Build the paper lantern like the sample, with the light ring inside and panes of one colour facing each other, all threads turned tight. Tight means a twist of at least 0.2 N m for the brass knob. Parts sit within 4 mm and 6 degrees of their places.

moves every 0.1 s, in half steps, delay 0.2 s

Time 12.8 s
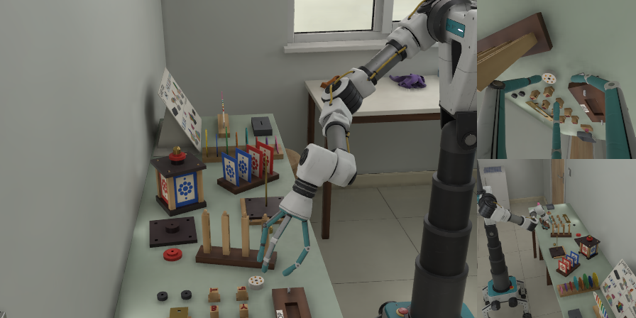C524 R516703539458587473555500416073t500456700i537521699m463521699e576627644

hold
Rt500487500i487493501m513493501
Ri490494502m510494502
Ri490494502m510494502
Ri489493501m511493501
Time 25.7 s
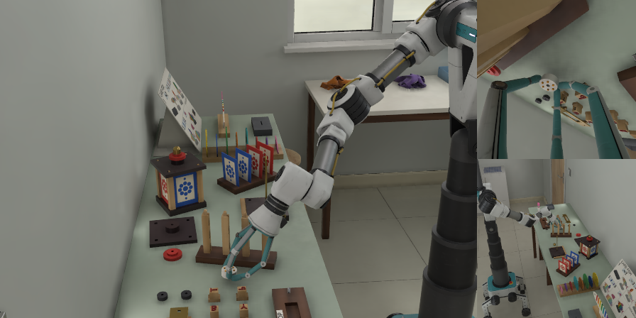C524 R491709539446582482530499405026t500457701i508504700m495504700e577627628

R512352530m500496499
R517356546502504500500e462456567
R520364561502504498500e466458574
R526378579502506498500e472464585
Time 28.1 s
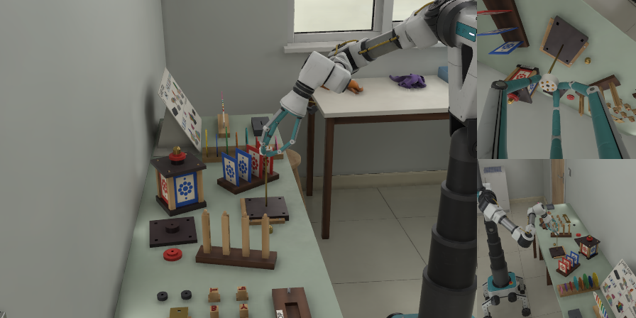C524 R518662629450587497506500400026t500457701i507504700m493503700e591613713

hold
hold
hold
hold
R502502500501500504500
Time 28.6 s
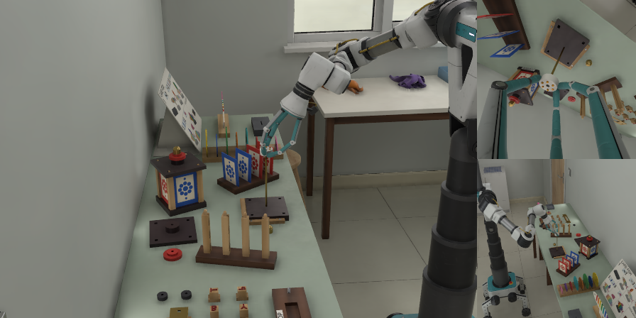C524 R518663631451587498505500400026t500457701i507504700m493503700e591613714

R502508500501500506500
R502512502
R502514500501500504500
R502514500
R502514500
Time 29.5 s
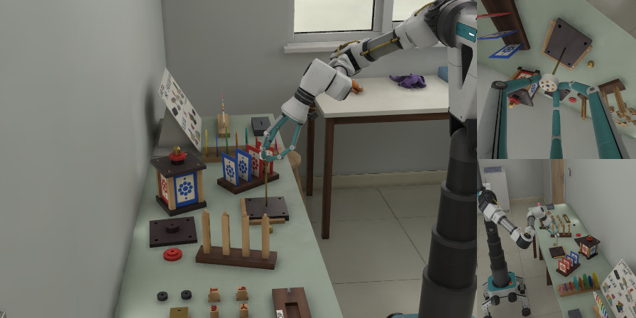C524 R518667632448585498505501400026t500457701i507504700m493503700e593615715

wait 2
R504514497
R502530498
R502552498
R502564498
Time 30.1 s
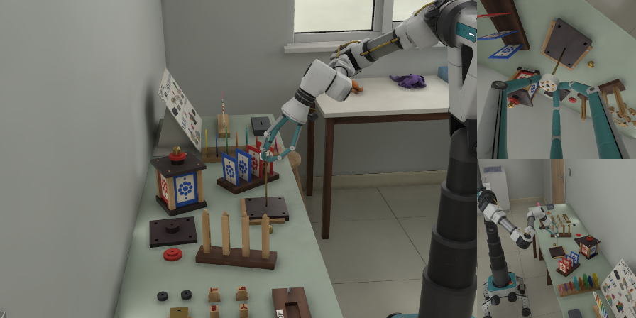C524 R518668632448585498505501400026t500457701i507504700m493503700e593615715

R504574497
R504576497
R504578497
R502578500
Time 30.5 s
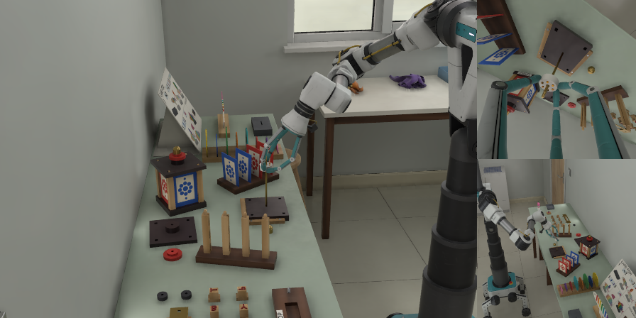C524 R518677632448586498505501400026t500457701i507504700m493503700e595618714

R502578500
R502578500
R504578497
R504576497500498502500
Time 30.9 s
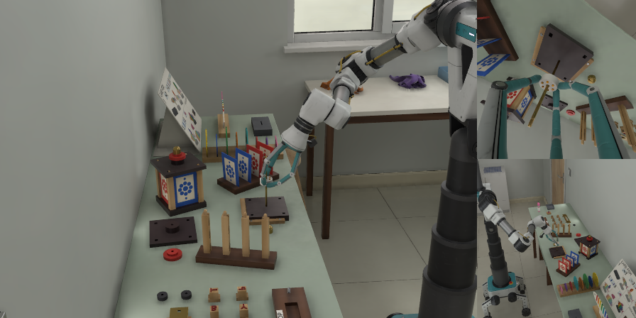C524 R518691632448586498505501400026t500457701i507504700m493503700e598623713

R504570497
R502560500e509516494
R502546500e505510495
R502534500
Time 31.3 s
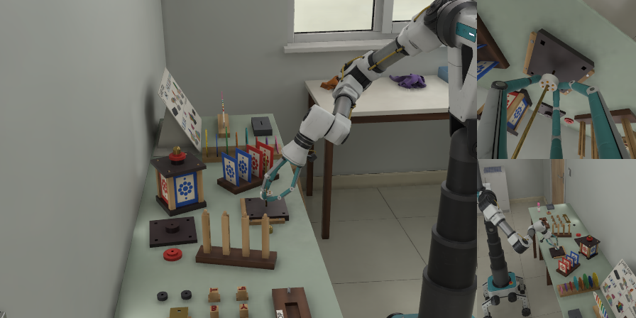C524 R518703631448585498506501400026t500457701i507504700m493503700e600628711

R502524498
R502518498
hold
hold
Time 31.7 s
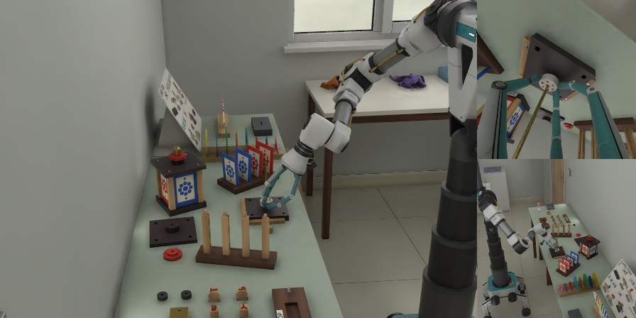C524 R518709632448585498506501400026t500457701i507504700m493503700e601629710

hold
hold
Rt500492500i504502500m497502500
Ri503502500
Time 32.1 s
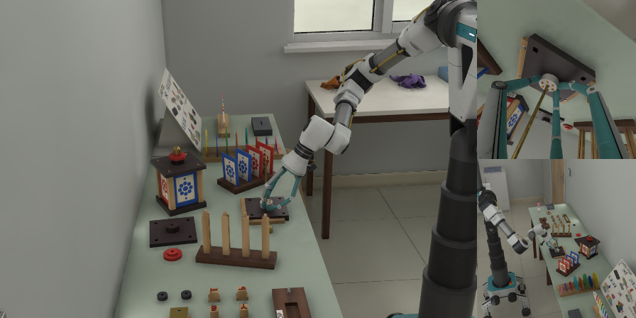C524 R518710631448585498506501400026t500457701i507504699m493503700e601630709

Rt500492500
Rt500492500i504502501
Ri505502502m501500500
Rt500495499
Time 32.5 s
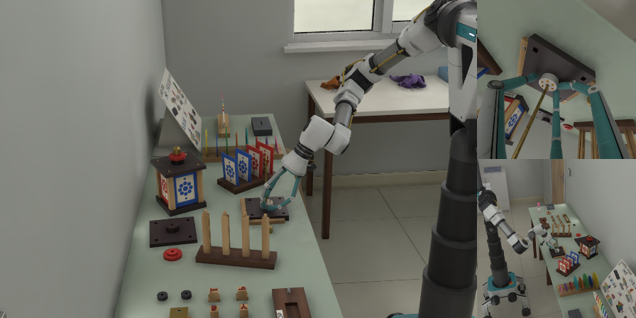C524 R518710631448585498506501400035t500448701i508504699m490505700e601630709

Rt500497499i505502502m501499500
hold
hold
R512484498i506502502
R524466497i506502503
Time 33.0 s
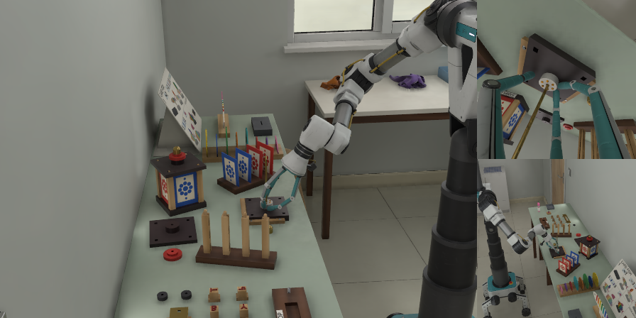C524 R518710631448585498506501400039t500441700i508505699m491504700e601630709

R537436493500502500500i506501503
R546414485500504502500t500502500i499500500
R550408455499508506500t500504500i496499498m499501500
R552418421500512508500i495499498
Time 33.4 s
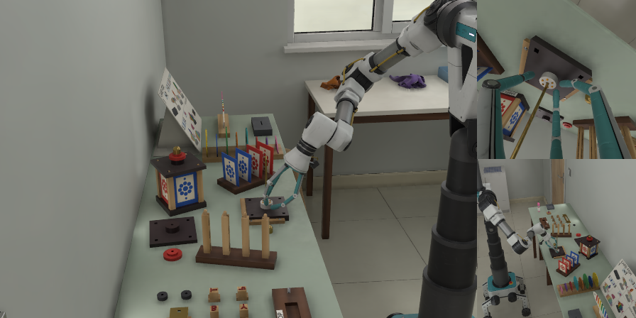C524 R521706631448585498506501400043t500441700i514506702m491504700e602629711

R547436385500514510500t500503500e465544417
R538454364500514510500t500502499e457554386
R528464354500514510500e453554367
R519470349500514510500e455550354
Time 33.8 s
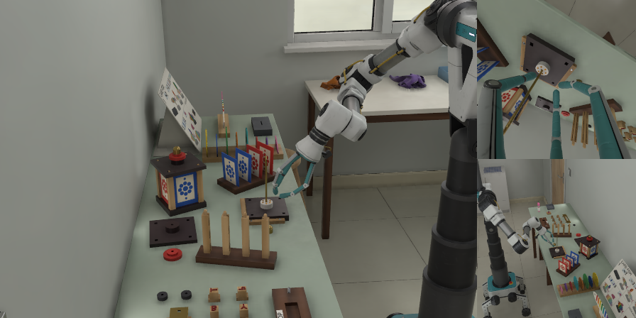C524 R528693622445583500501500400039t500445700i510505700m490505700e600631706

R511468347500514510500e457540345
R503466349502514510500
R495462348502512510500
R487458352502512510500
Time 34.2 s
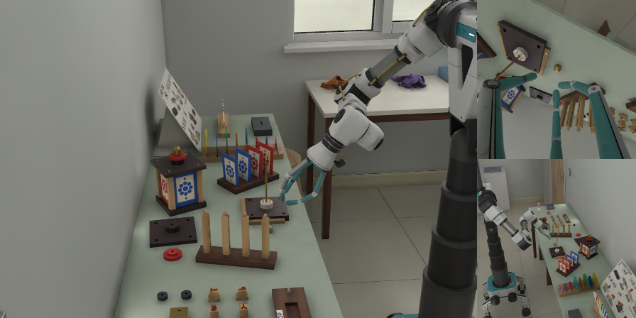C524 R531688600441580504493500400037t500446699i510505700m490505700e592640684

R478454360500512510500
R475456372500510508500
R471464392500510508500
R468474412e481474406
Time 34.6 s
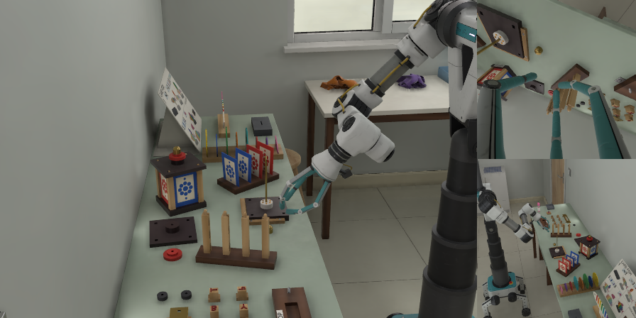C524 R528682577437577509486501401037t500446699i510505700m490505700e587642658

R472488438499506504500e486478438
R476500462
R486504482500502502500
R495504493500500502500
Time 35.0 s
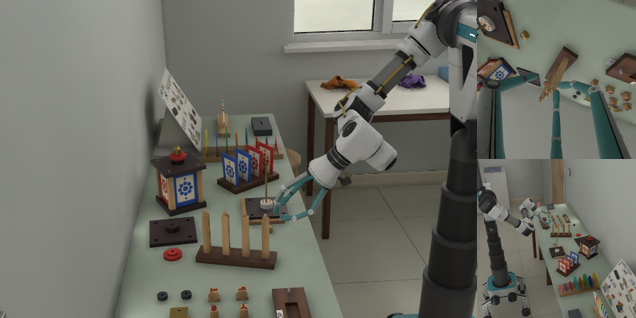C524 R523678562435575513481500402037t500446699i510505700m490505700e584638641

hold
hold
R502498498
hold
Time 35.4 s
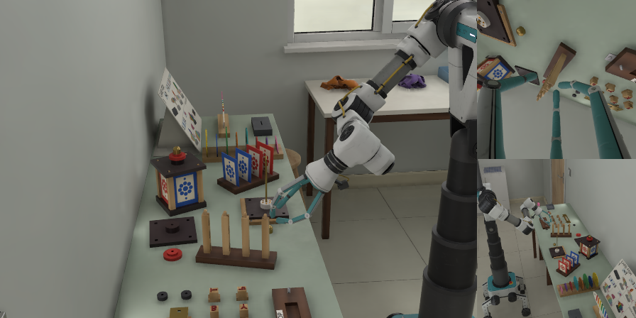C524 R521678560435575513480500402037t500446699i510505700m490505700e584637639

hold
Rt500518500
hold
Rt500517500
Rt500508500
hold
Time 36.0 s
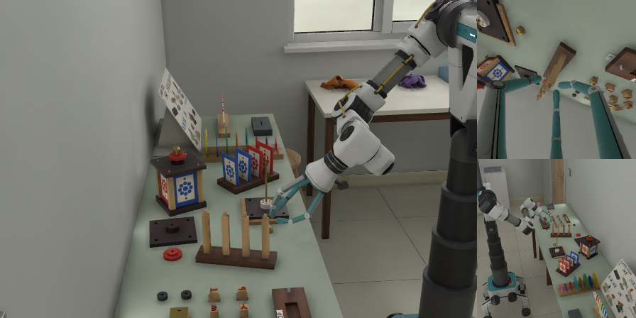C524 R521678560435574513481500402030t500457700i510505700m490505700e584637639

hold
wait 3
R494508499
R484518499
R476528503500502500500
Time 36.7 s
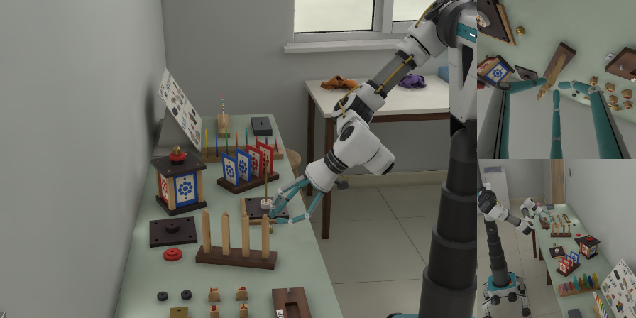C524 R521678560435574513481500402022t500469699i510505700m490505700e584637639

R472532503
R474530505
R477528507
R481524506
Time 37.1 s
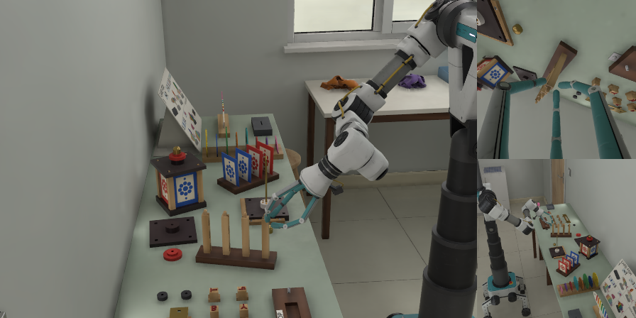C524 R518682560435575513480500402022t500469699i510505700m490505700e584638639

R485518505
R490510502
hold
hold
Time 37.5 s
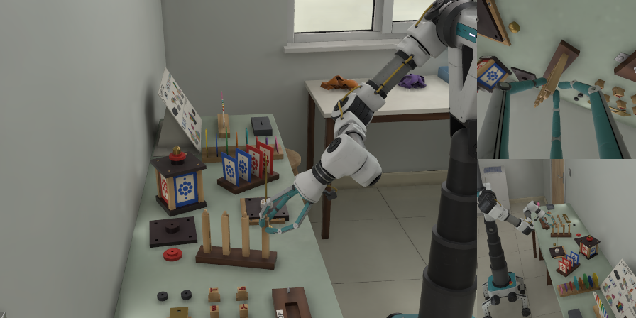C524 R514687562435575513480500402022t500469699i510505700m490505700e584638640

R502500498
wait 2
Rt500502501i496498500m504498500
hold
Rt500502501
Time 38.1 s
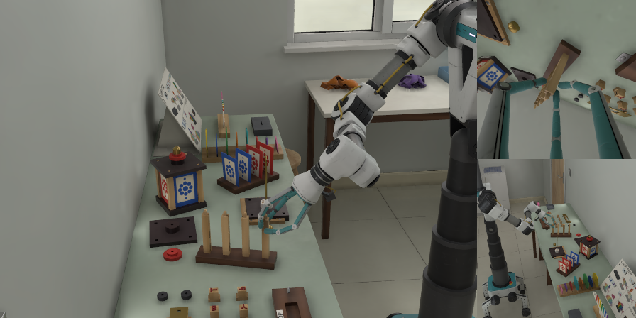C524 R513687562435575513480500402022t500469700i509505700m490505700e584638640

Rt500503500
Rt500504500
Rt500504500
Rt500504500
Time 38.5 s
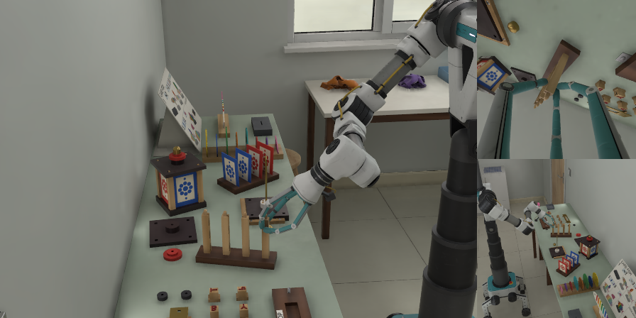C524 R514687562435575513480500402015t500472700i506503700m494503700e584638640

Rt500504500m501500499
Rt500504500i499499499
Rm501499499
Ri500498499m501497499
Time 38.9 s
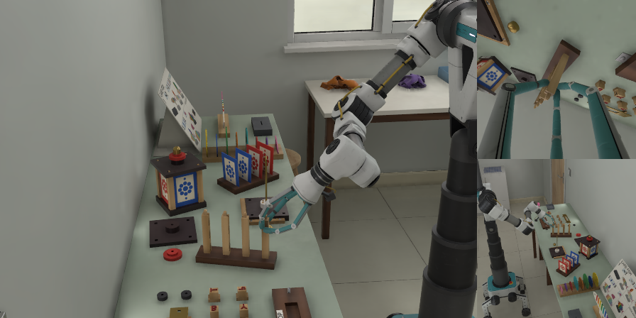C524 R514687562435575513480500402013t500476701i506504700m494504700e584638640

Ri499497499m501496499
Ri499496499m502495499
hold
R502494498
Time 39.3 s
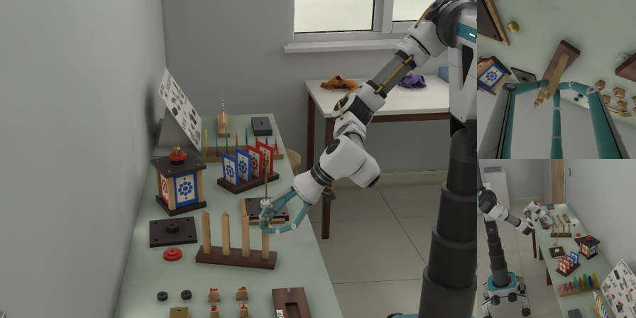C524 R514687562435575513480500402013t500476701i506504700m494504699e584638640

R502482498
R502468500
R506452509500498500500
R509444527500494500500
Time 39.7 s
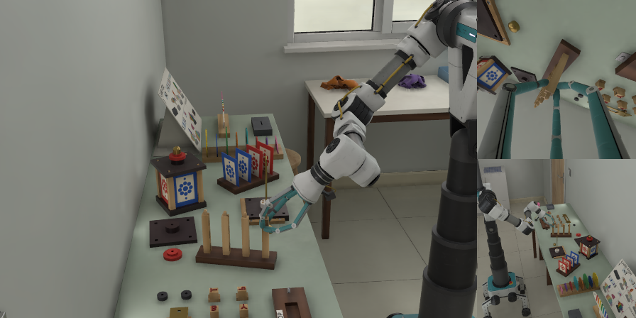C524 R514686562435575513480500402012t500475701i507502700m495503699e584638640

R519446557500490500500
R528454592500486502500e494500615
R536468619500484502500
R540476633500484500500
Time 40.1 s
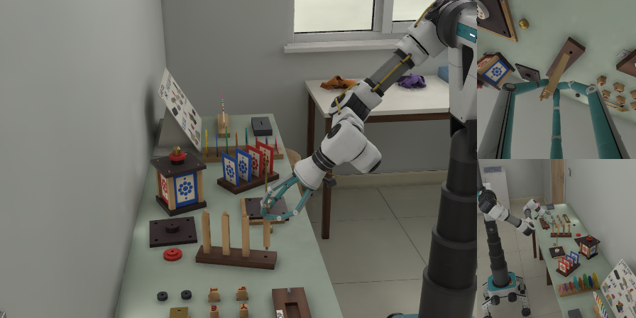C524 R515679565435575512482500402012t500475701i507502700m495503699e582637644

R544486638500486500500
R544492640502486500500
R544500640502486500500e546482662
R544504638502486500500e552472663
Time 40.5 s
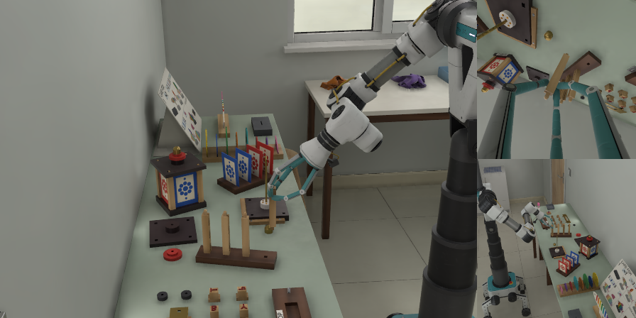C524 R521675587433574505492499400012t500475701i507502700m495503699e584637668

R542510630502486500500
R538514621500488500500
R532520602500488500500
R526524580
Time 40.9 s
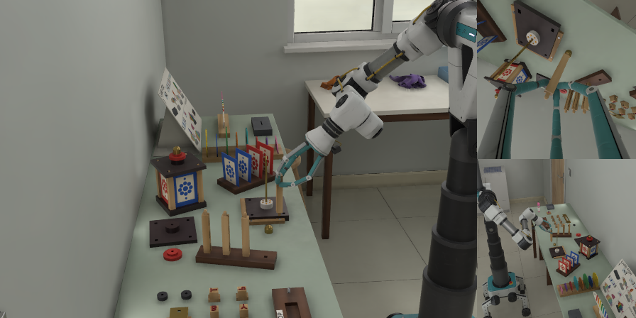C524 R527676608433574500500500400012t500475701i507502700m495503699e592635693

R519526553502494500500
R512524532502496500500
hold
hold
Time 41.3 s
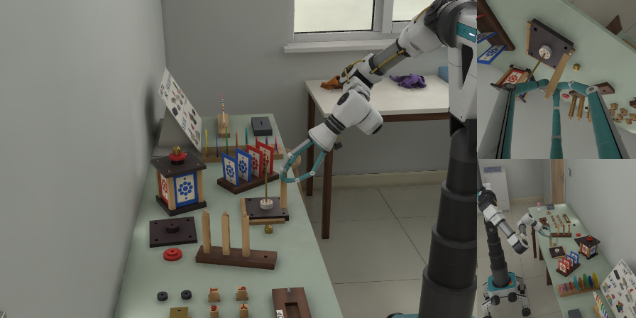C524 R531680620433574497504500400012t500475701i507502700m495503699e601630709

hold
hold
hold
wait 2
R501502496502504500500
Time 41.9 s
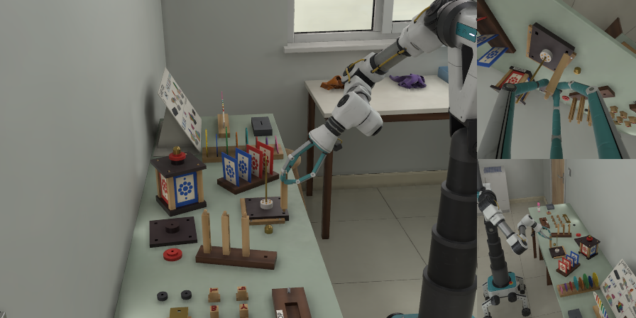C524 R531682622433575497505500400012t500475701i507502700m495503699e603630711

R501506496502510502500
R501510494504514501500
R501512494504514501500
R501514494504510499500
R501518496
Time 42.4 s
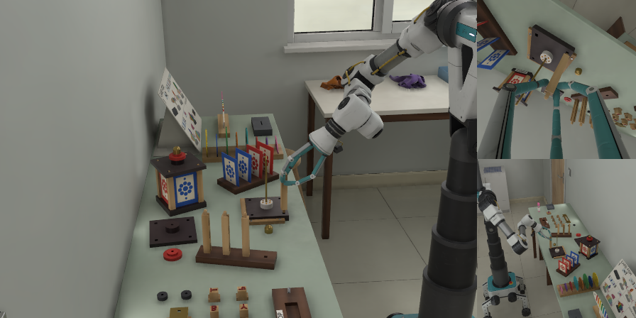C524 R531683622433574501500501400012t500475701i507502700m495503699e602631709

R502520498
R502520500
hold
hold
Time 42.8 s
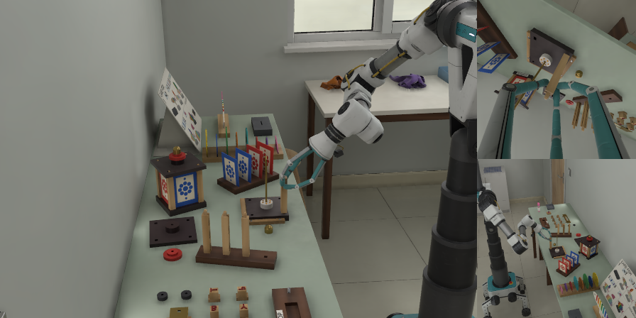C524 R531686622434575504497503400012t500475701i507502700m495503699e602634706

hold
Rt500497500i503502500m498501500
Rt500498499i502501499
Rt500498499i502501499
Rt500497499i503502500m498501499
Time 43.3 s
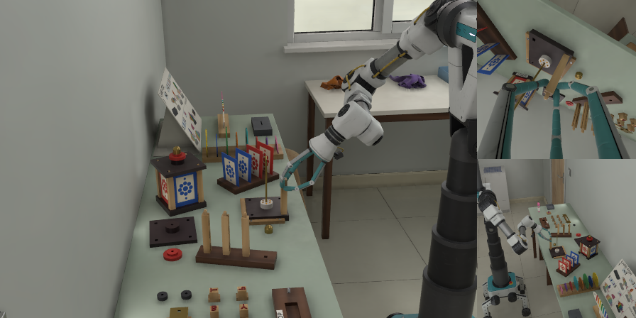C524 R531687622434575504497503400013t500474701i507503699m494503699e602634706

Rt500496500m497502500
Ri502502501m497502500
Rt500498500m497502501
R502498498t500499499
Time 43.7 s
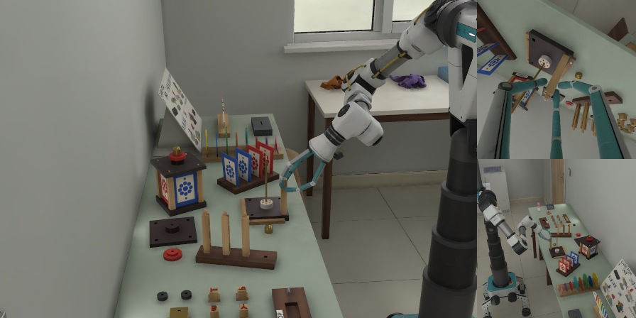C524 R531688622434575504497503400019t500471700i510504699m492504699e602634706

Rt500500499i500501500
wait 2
R514484497
R527468495e500492510
R542444494500494500500e500482520
R547428493500486500500
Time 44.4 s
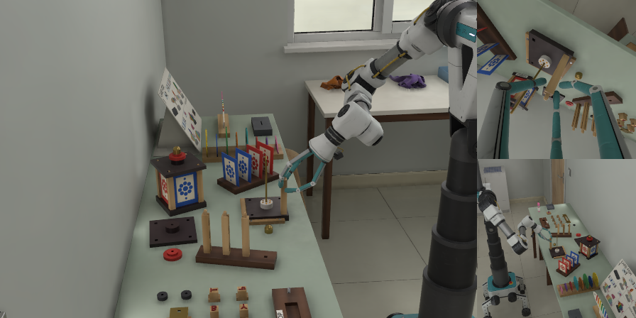C524 R531687622434575504497503400025t500469700i511507699m489506700e602634706

R537422491500472500500
R520426488500462500500
R496436480498454500500
R475450474498450500500
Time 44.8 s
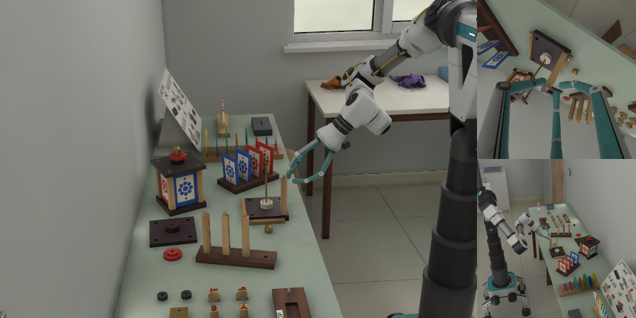C524 R537678620434575500503502400025t500469700i511507699m489506700e602631709

R452464465498448500500
R435476458498448500500
R417488451498448500500
R406498445498448500500
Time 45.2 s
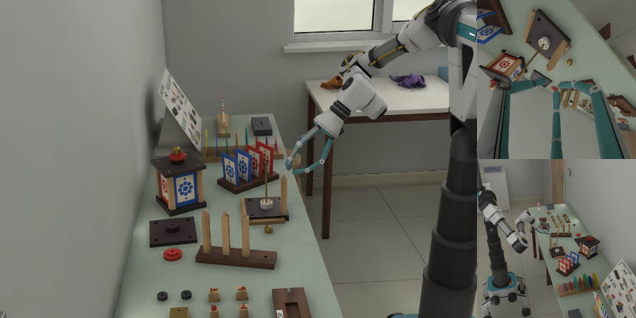C524 R536671617435575485525502403025t500469700i511507699m489506700e601622716

R393504444498448500500
R386508439498448500500
R380510438498448500500e430448465
R377512436498448500500
